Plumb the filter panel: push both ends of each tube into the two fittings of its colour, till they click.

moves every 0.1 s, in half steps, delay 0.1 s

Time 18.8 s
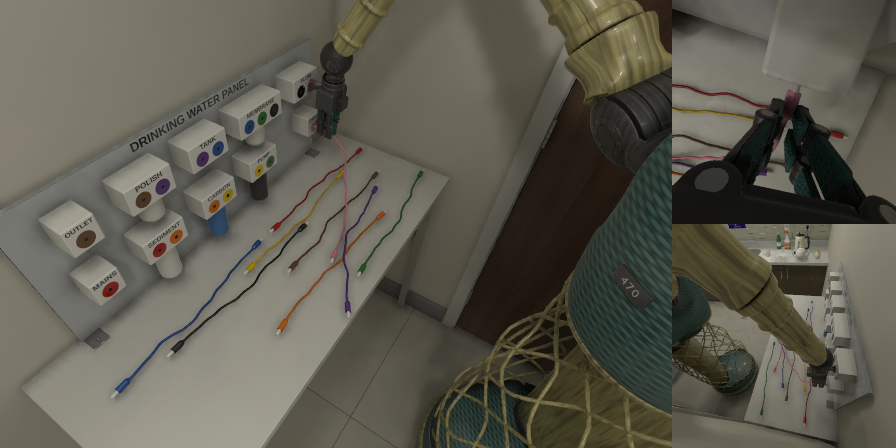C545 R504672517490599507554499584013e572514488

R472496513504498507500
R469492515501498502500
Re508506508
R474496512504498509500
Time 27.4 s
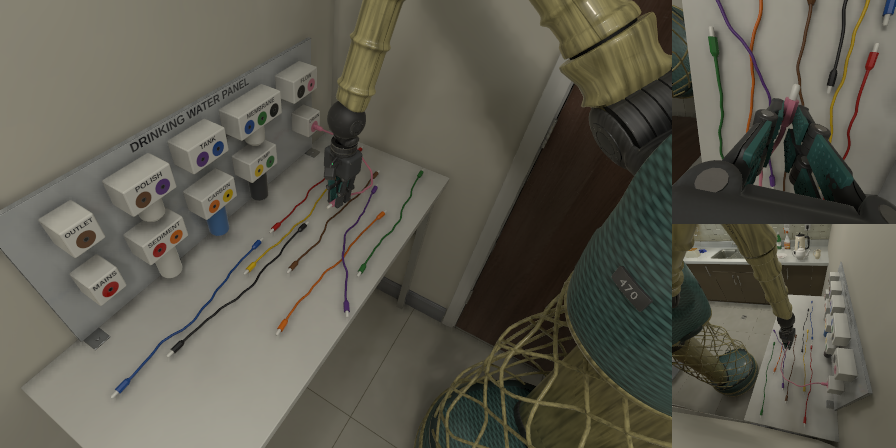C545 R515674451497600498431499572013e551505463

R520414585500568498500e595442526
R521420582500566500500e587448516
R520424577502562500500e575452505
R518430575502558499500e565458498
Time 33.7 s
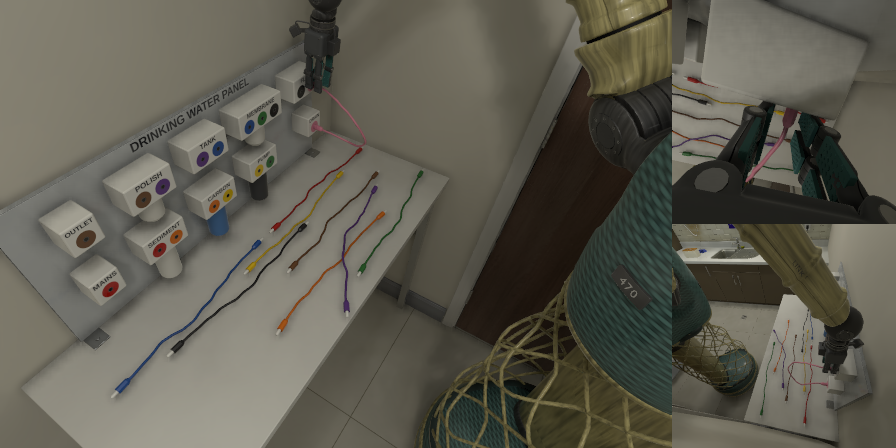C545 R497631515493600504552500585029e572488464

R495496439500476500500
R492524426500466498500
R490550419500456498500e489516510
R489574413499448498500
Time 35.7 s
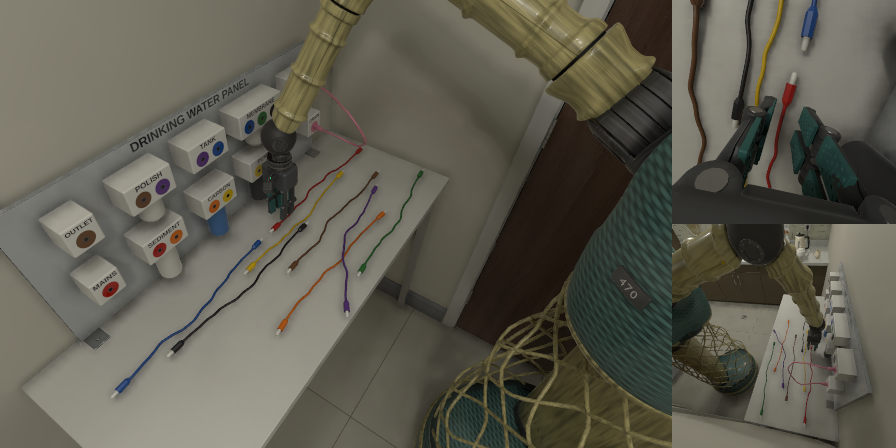C545 R474696457497600495418500557029e535534467

hold
R500498498
R499514498500498500497
R499544496
R499558496
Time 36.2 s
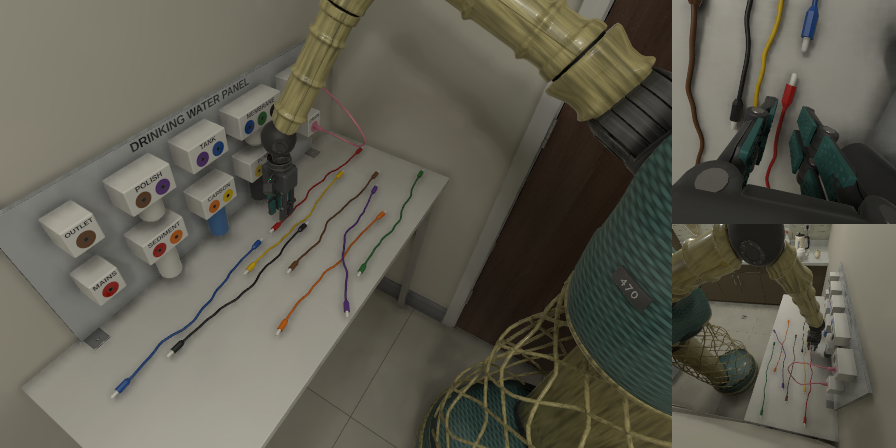C545 R474698456497600495418500557026e535535467

R497550495
R499530498e494528507
R500510498e501516511
Re501506504
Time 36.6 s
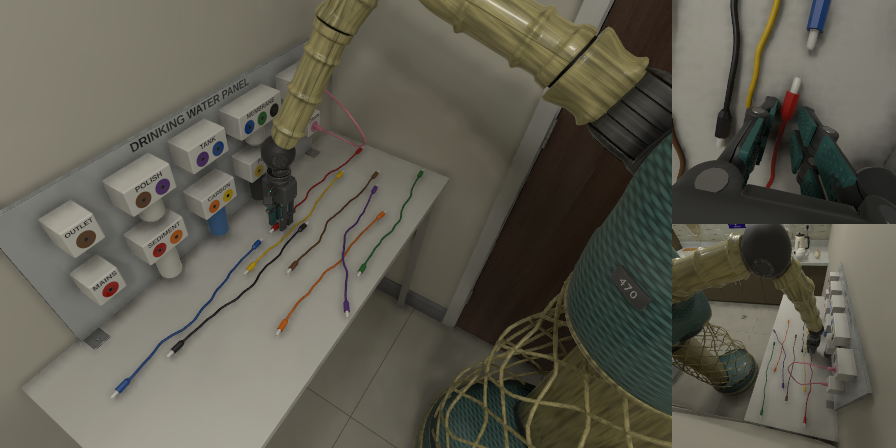C545 R473707456497600496418500557026e531543466

R502504499498500501474
hold
hold
R500504500500500500500
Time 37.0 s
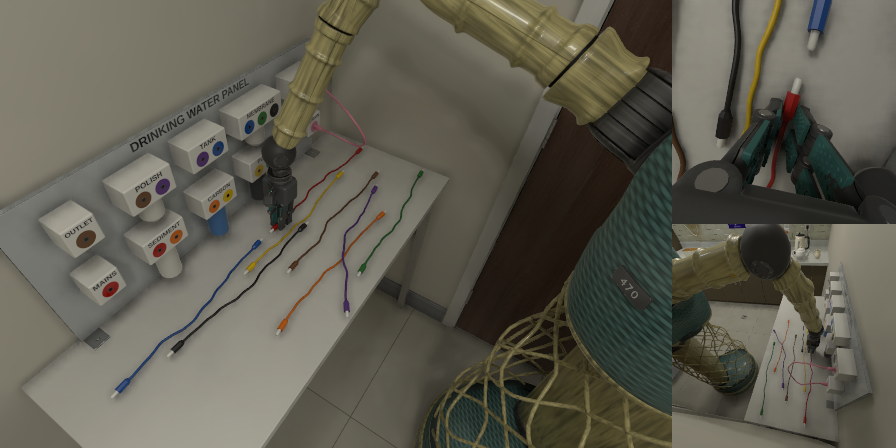C545 R474707456497600495417500556013e532543468

hold
hold
hold
hold
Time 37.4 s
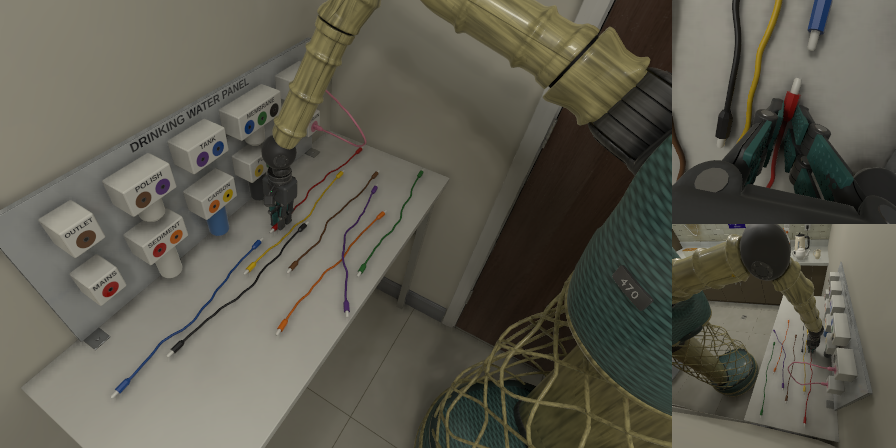C545 R474707456497600495417500556013e532544468

R499494498502502500500
R496482493502504500500
R491462479500510500500
R486448466500516500500
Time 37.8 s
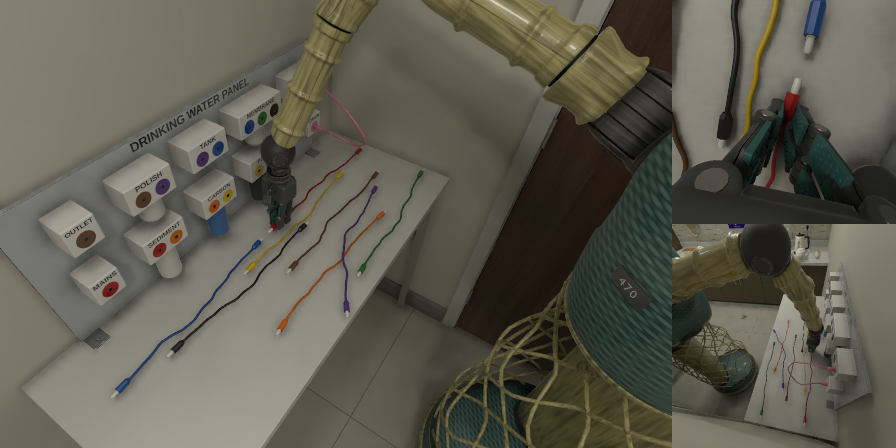C545 R473704455496600495419500558013e531542466

R479440445500522500500
R471438429500528500500
R462446414500536498500
R459454403500540498500
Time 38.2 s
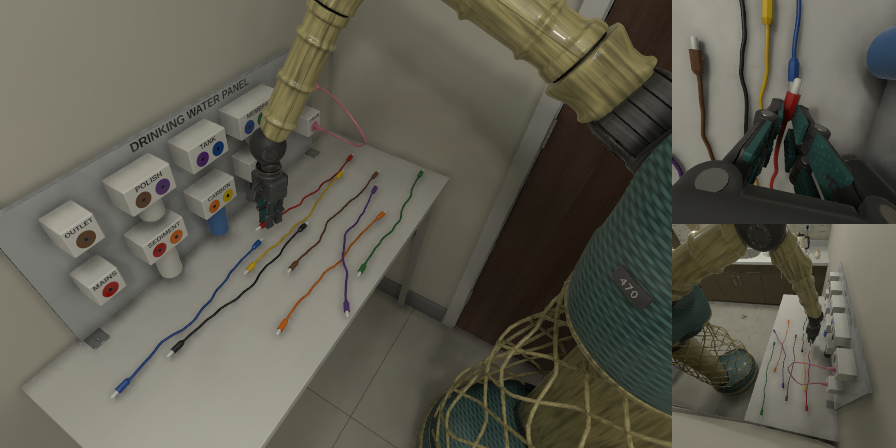C545 R467692442495600496431500572013e529531456

R456464396502542500500
R453470393500544500500
R453474391500546500500
R453474393500548500500
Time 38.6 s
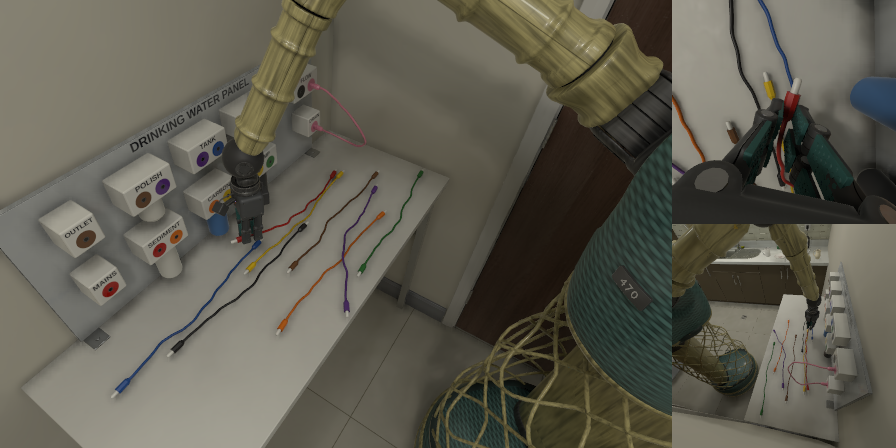C545 R457684420495600498458500591013e521524433

R453476393500548502500
R453476391500548502500
R453476391500548500500
R451476393500546500500
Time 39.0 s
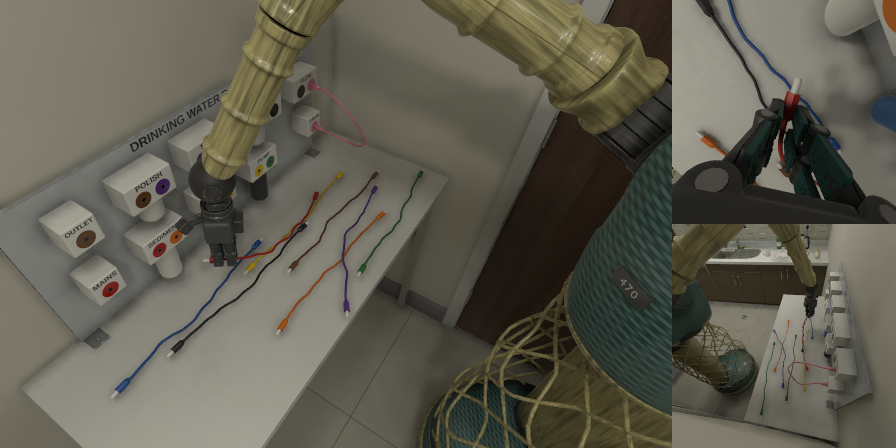C545 R447679397495600500494500600013e517522407

R451478393500546500500
R450478395500544502500
R447478400500542502500
R441478409500538502500
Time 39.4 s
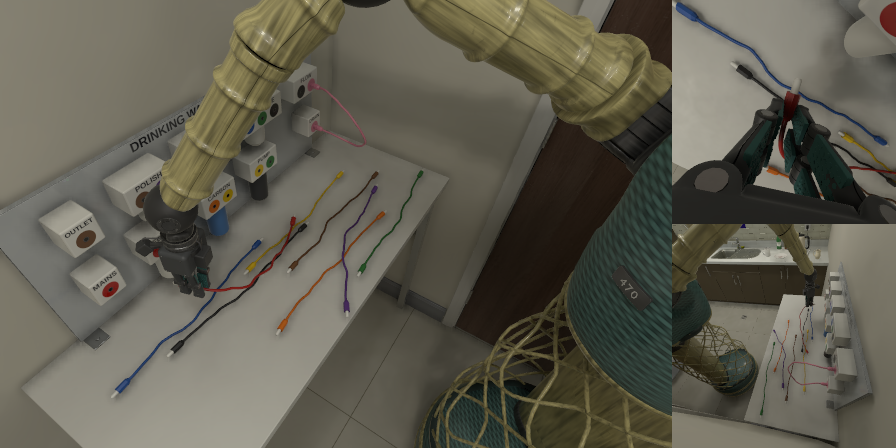C545 R436674374495600502528500596013e515524383

R437482424500532500500
R434486442498526500500
R441490464498520501500
R449494481500514502500
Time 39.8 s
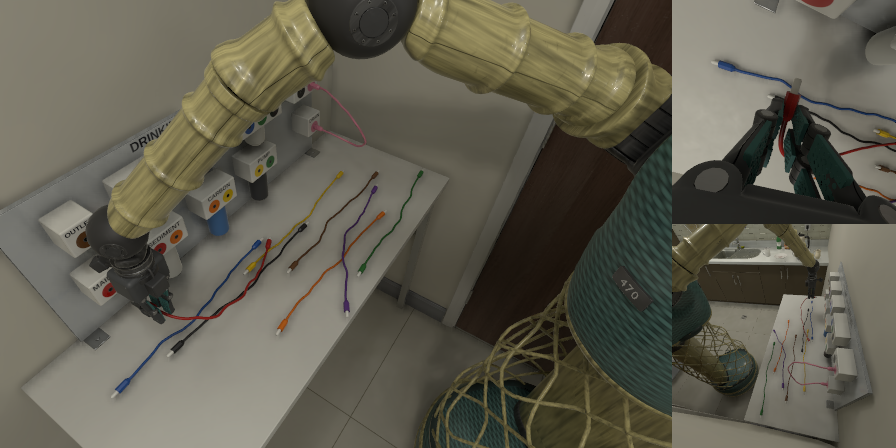C545 R422670359496600502549500587013e514532368

R464496495500508502500
R477498500
R489498503
hold
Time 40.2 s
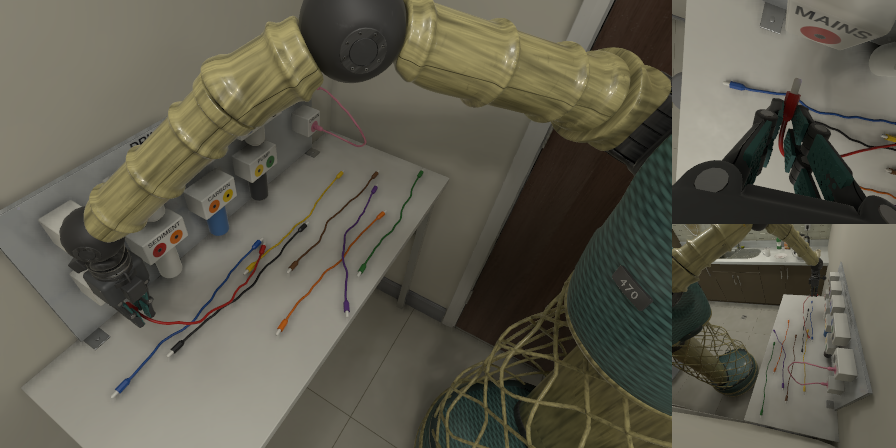C545 R415670358496600502553500585013e512538366

R502500500
hold
hold
hold
hold
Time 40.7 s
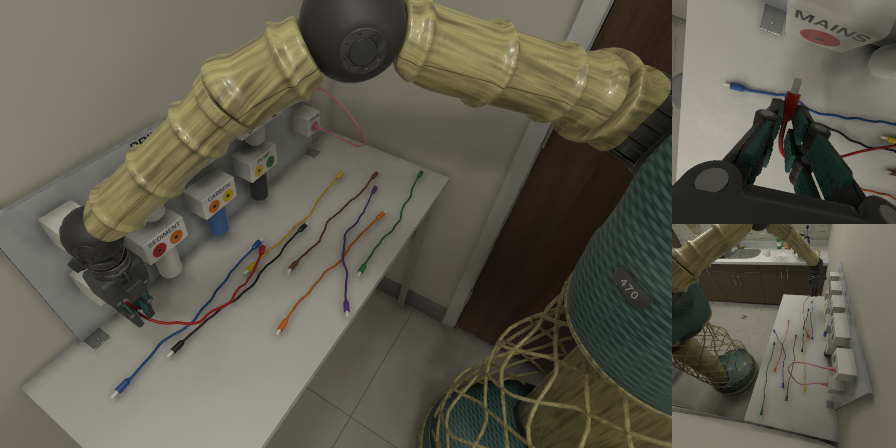C545 R415670358496600502553500585013e512538367

R500500500
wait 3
R498496508
R494494515
R483494518
R474498520
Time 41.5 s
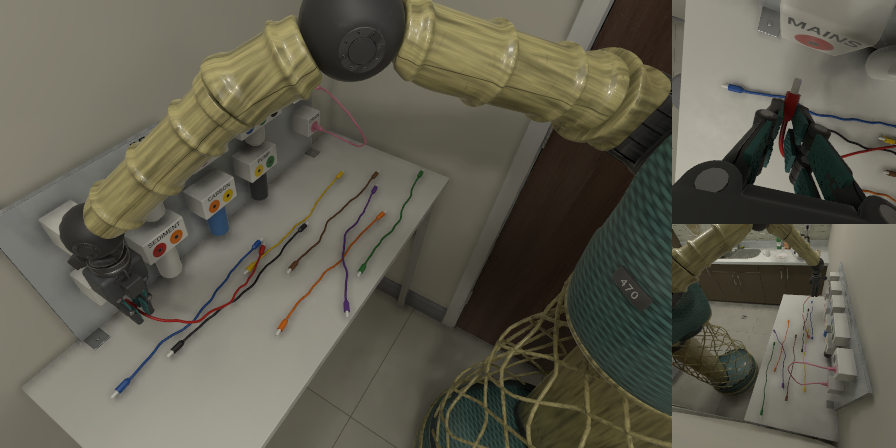C545 R414669360495600502553500585013e511539368

R473500518
R476502513
R481498512
R483498510501500502500
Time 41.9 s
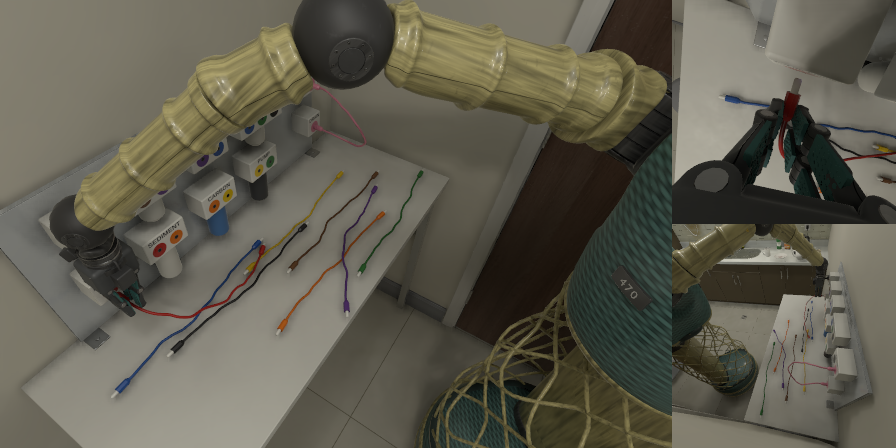C545 R408669363496600502553500585013e509543371

R483500510506500508500
R481500512511500515500
R476500513510500519500
R478498513509500515500
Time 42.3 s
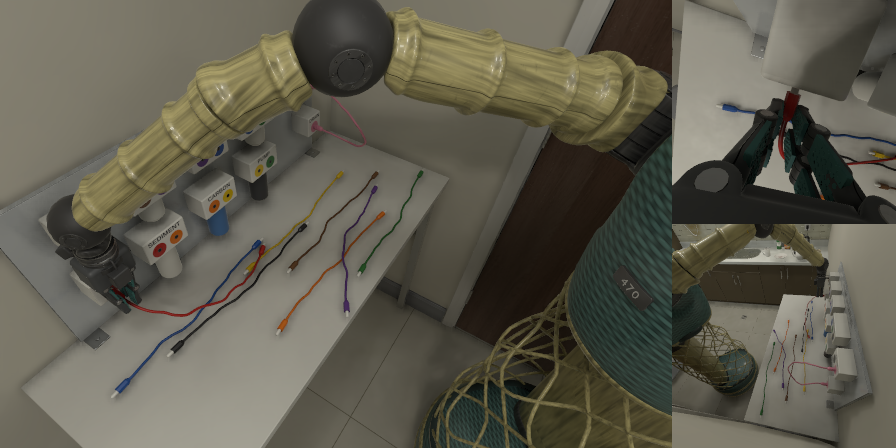C545 R406670365492599506554499584013e509545369

R476494514504500507500
R474492514500500502500
hold
R478496515502498509500
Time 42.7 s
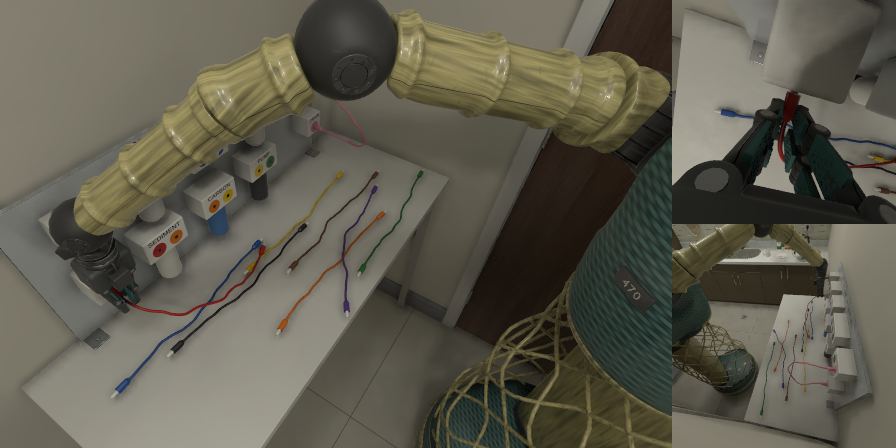C545 R405670366490599507554499584013e509545368

R479496511504498509500
hold
hold
R481496512
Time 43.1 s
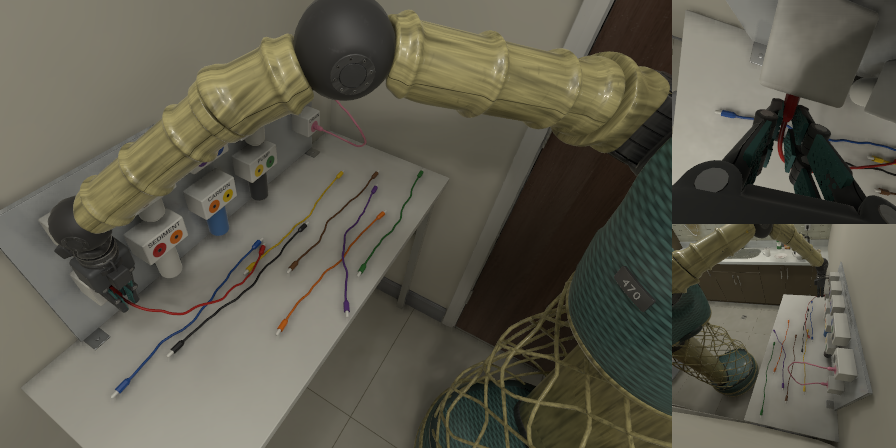C545 R405670366490599507554499584013e509545368

hold
R483498510507500512500
R483500510510500517500
R483500510509498515500
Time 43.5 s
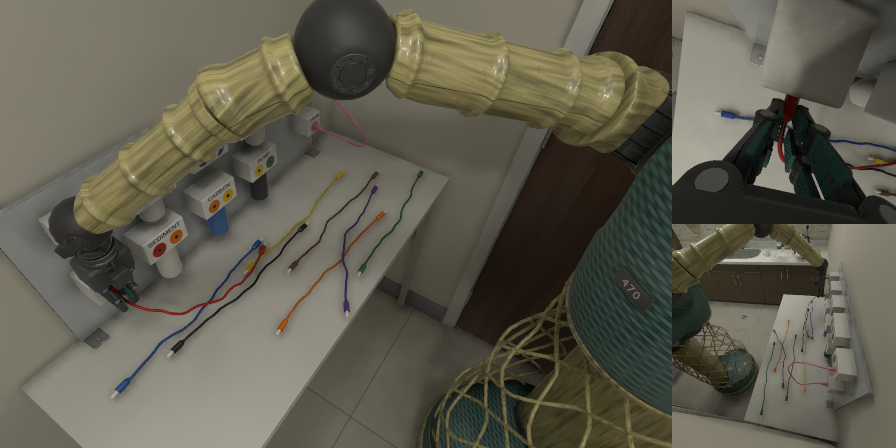C545 R405670366488599508554500584013e510545367

R483500510505498512500
R483496510503500505500
R482494512498500500500
R481490512495498495500
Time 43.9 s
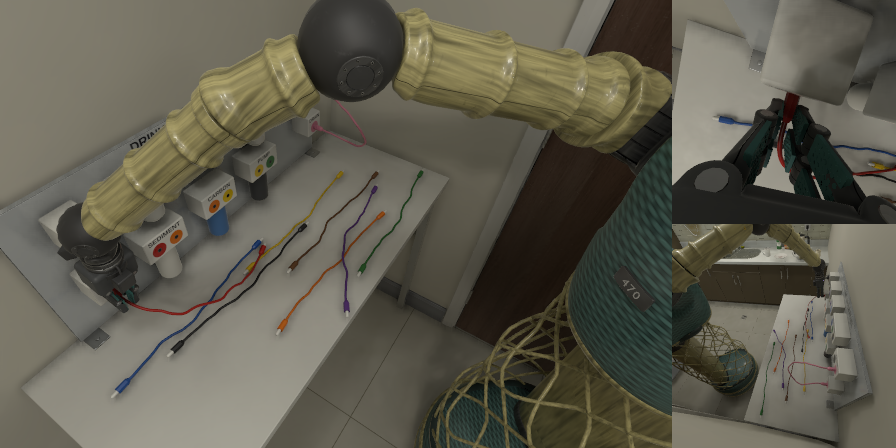C545 R405670366484598511554499584013e511543364

R481490512495498495500
R481492512
R481496512502500507500
hold
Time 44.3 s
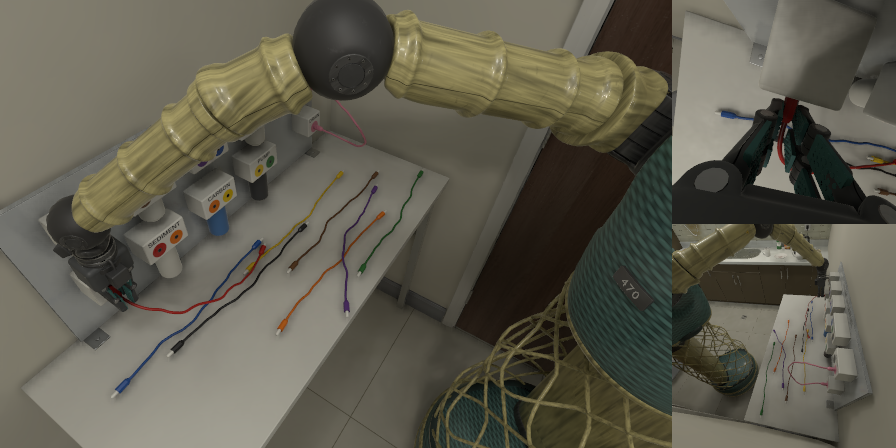C545 R404670366489599508554499584013e509545368

R481496512
hold
hold
R488496507
R495496503502500507513e503486497
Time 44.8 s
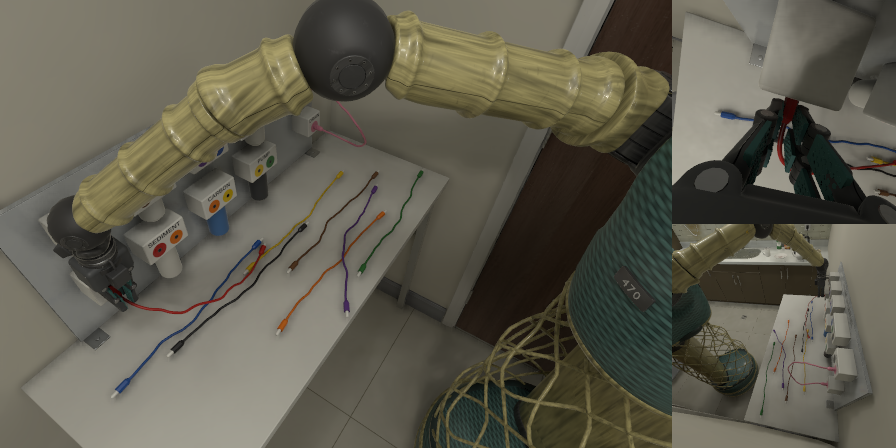C545 R404670366489599507554499584013e509546368

R498496501e505486497
hold
R502496499
R501496496500498500503
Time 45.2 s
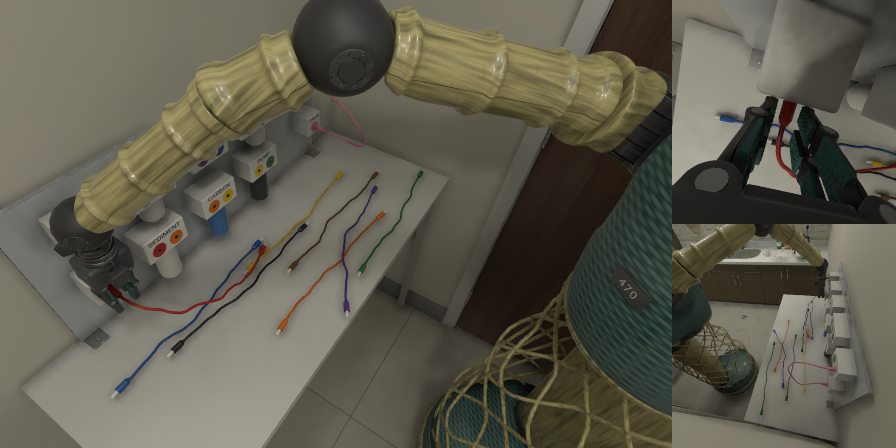C545 R404669367487599509554500584026e510544368

R496490501500500500500
R492478508500502500500
R505462514500506500500
R520448518498514500500
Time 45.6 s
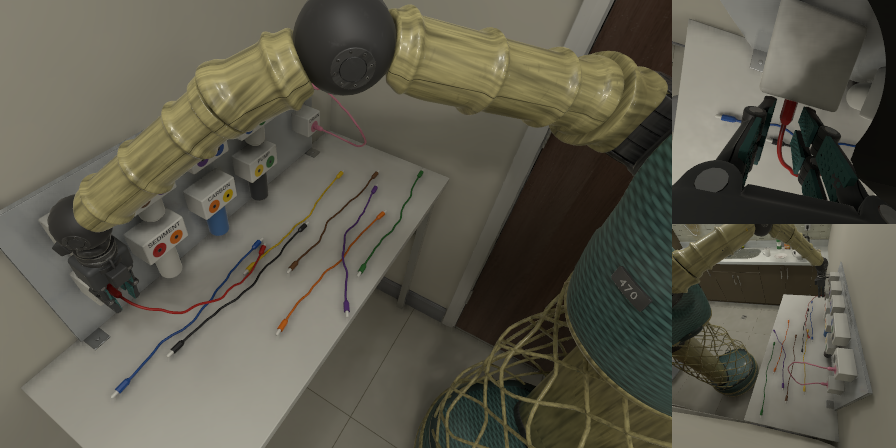C545 R404668367487599509554500584029e510543368

R543450527497526497500
R561472534495536495500
R574496543495550495500
R583518554495560495500
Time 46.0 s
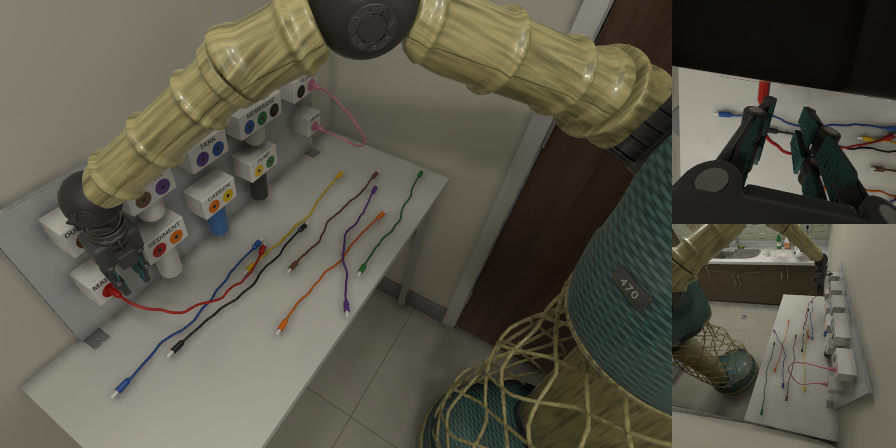C545 R412659372489599509568501573029e514531368

R591538558493568494500
R595550563493574496500
R592560567493576496500
R589566566492576498500
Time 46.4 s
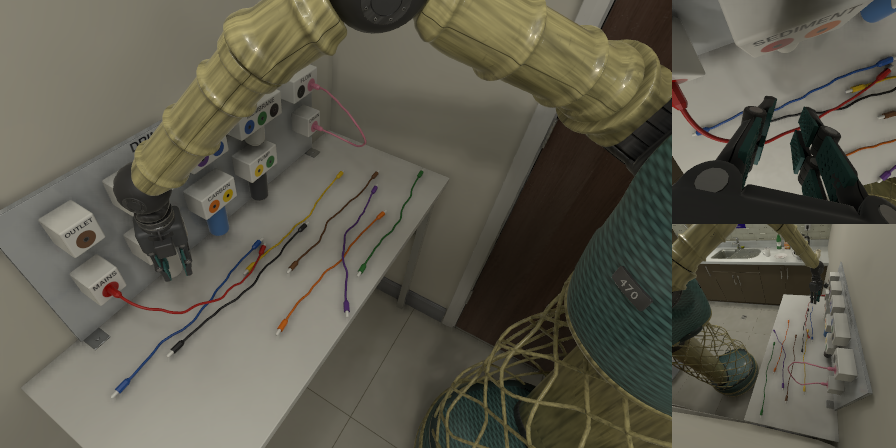C545 R431667384497600508595501532029e517525368

R580576559492568498500
R570584549494560500500
R557590537496548501500
R541590527496534501500
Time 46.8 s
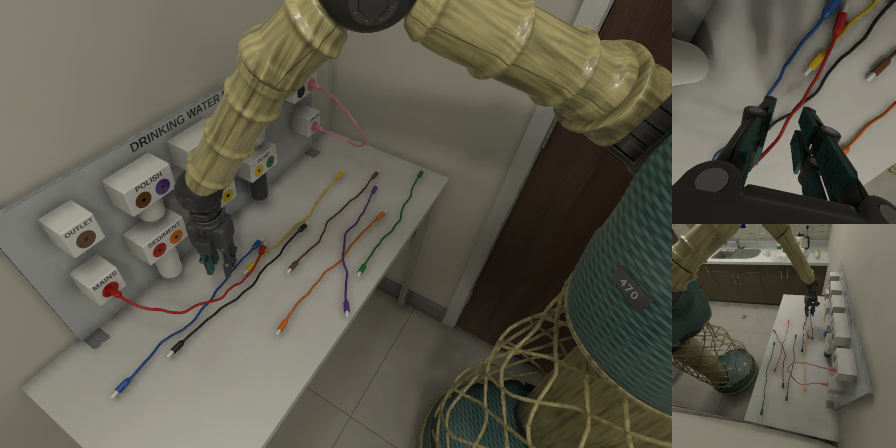C545 R448683397500600502598500480029e515528373

R527582517498520500500
R516568510500512500500
R508548502
R502528499500502502471
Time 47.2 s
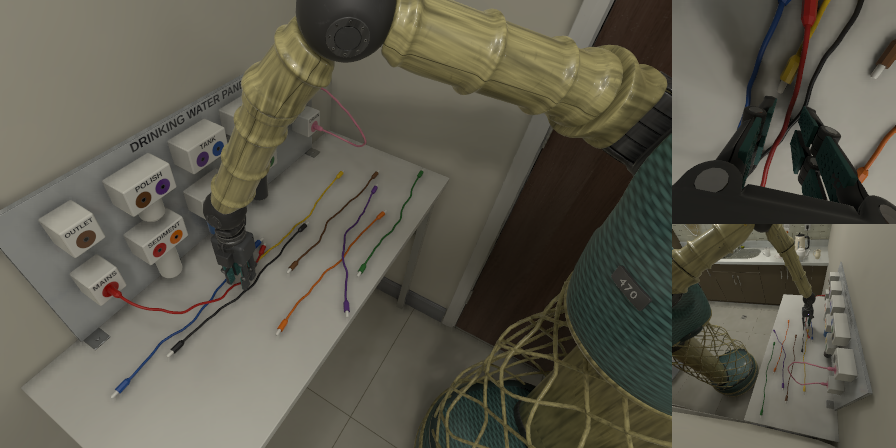C545 R455701401501600500593500462029e510539378

R502512499
hold
hold
R500498500
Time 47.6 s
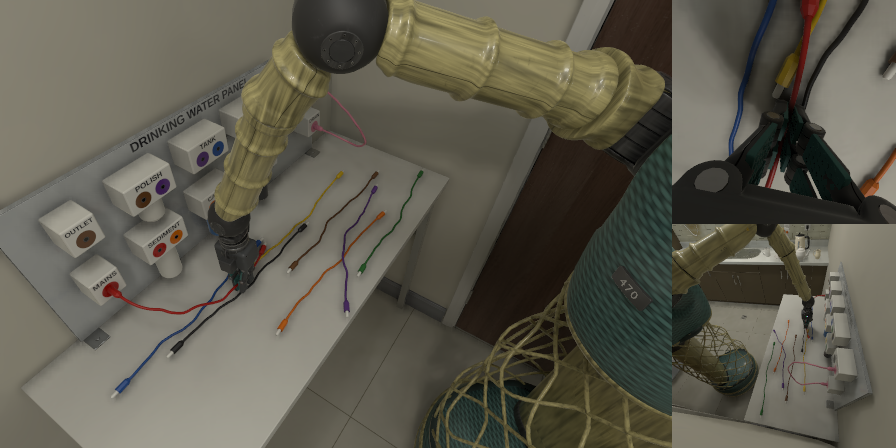C545 R455705401500600500592500461004e508542379

hold
hold
R500472500495500503500
R500444500489500503500
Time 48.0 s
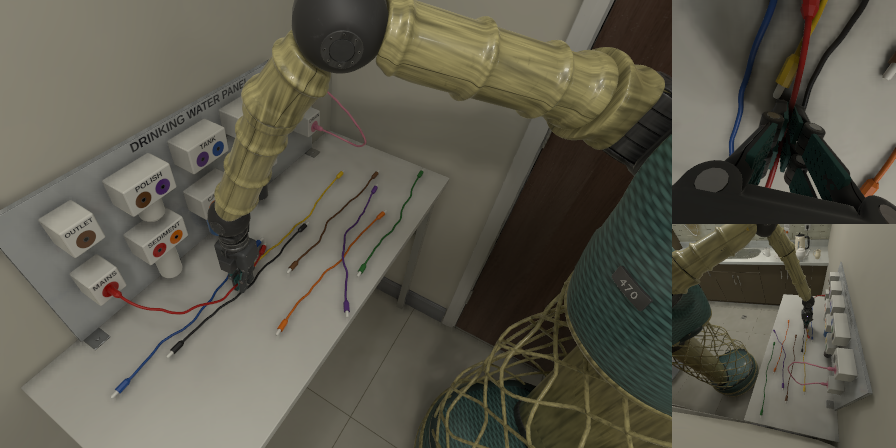C545 R455705401500600500592500461004e509542379

R500422500482500506500
R501416496482500508500
R502420490482502508500
R506432477484504504500
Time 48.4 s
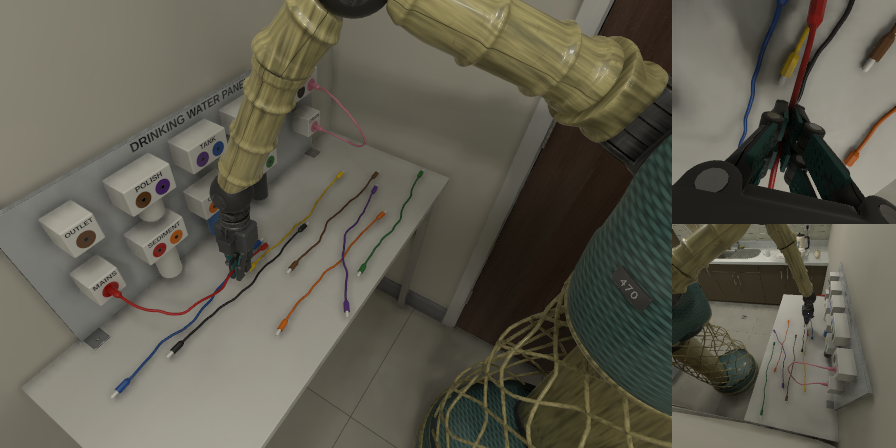C545 R455690401495599489592501461004e513527393

R515456456491510504500
R523478434496516501500
R526494420498518500500
R527498418500520500500
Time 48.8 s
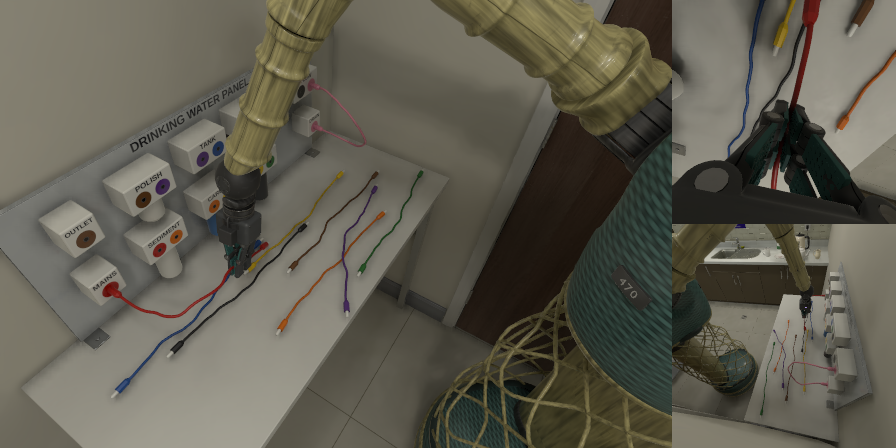C545 R458680392491598482589500455004e518517396

R528506422500520500500
R525514432502516499500
R519540451508510494500
R509564473513506491500e482556409
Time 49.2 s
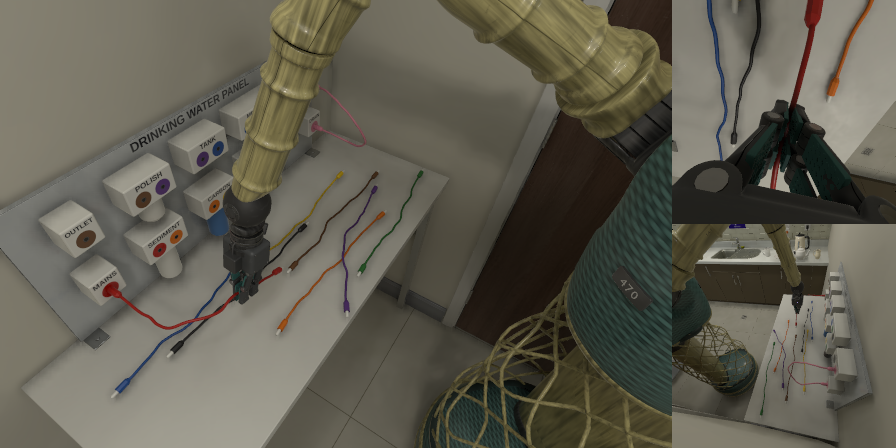C545 R464681375489598484582500443004e519516383

R503580488515502489500
R503582497515500489500
R503572497515500491500
R502554499512500493500
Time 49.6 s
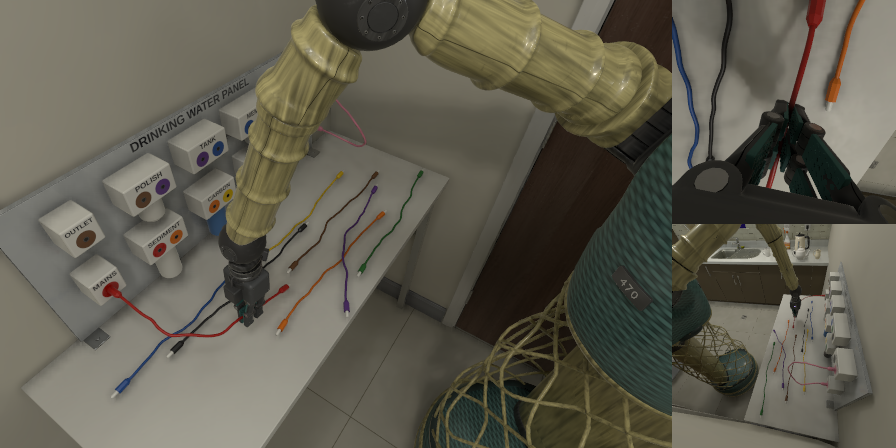C545 R465697372497600494580499441004e515531363

R502530500
hold
hold
hold
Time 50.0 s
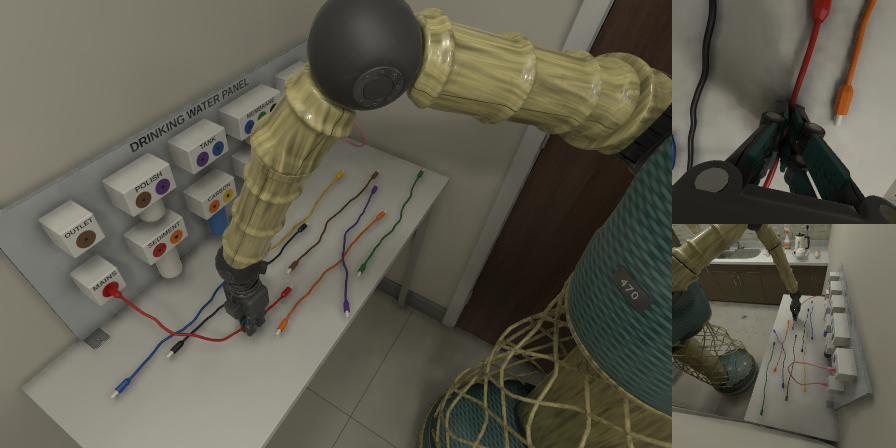C545 R465705372500600500580500441004e515539355

hold
hold
hold
R500500500502500500522
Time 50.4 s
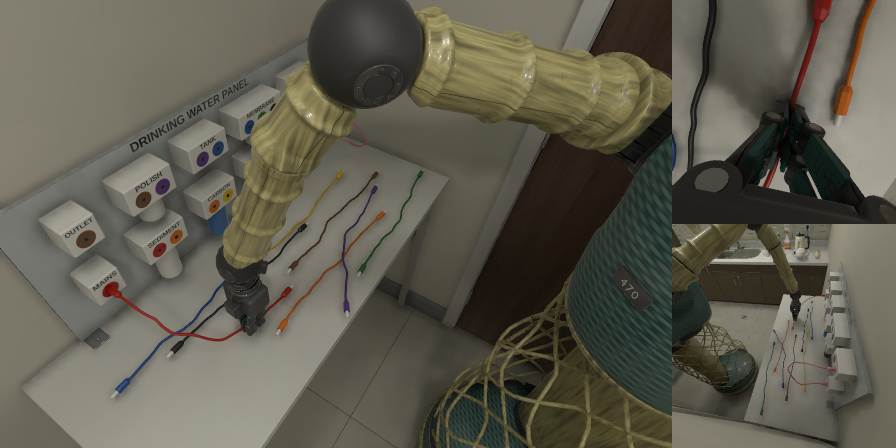C545 R465705372500600500580500441004e515539355

hold
R500500498500500500500
hold
R501496502500500500503
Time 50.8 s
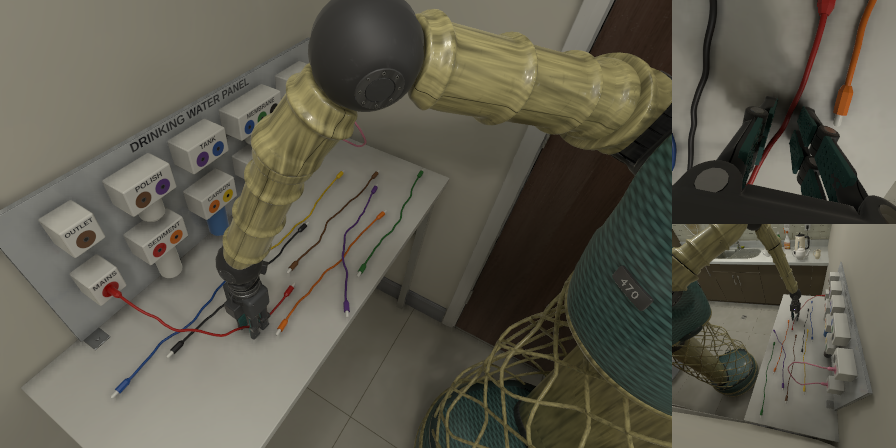C545 R465705372500600500580500441026e515540354

R501488502
R501478502500502500500
R506466508502502499500
R510454517502502499500
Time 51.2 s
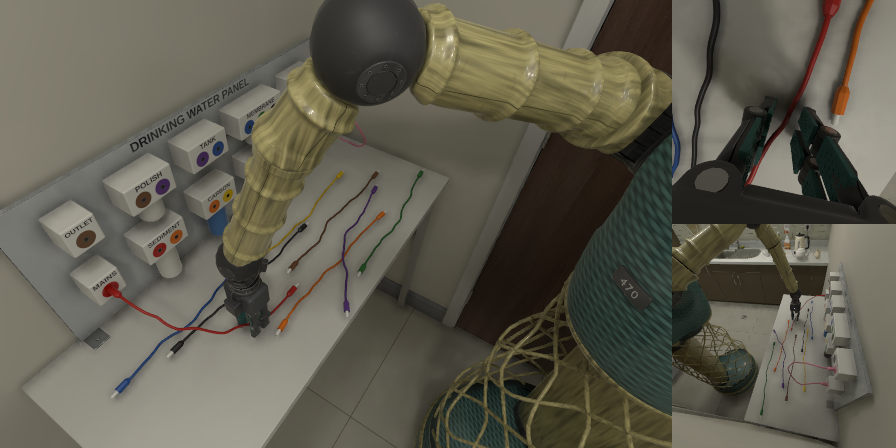C545 R465703372500600500580500440029e515538354

R520446528502502499500
R527446540503504497500
R531458547503504497500
R533472550503504497500
